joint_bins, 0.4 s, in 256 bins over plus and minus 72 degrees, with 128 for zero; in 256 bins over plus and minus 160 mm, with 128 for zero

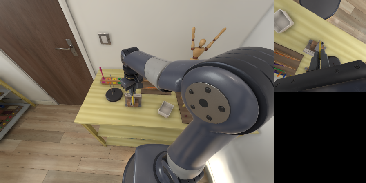R joints -33 16 89 0 74 167, 386 211 211, 0 0 -100, -71 70 0, 6. Torso joints 441. Base. Head 4 50. Camera 17 159 662, 64 4 -76, 7 -100 0

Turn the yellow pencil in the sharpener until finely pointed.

128 128 128 128 128 128 50 128 128 128 128 128 128
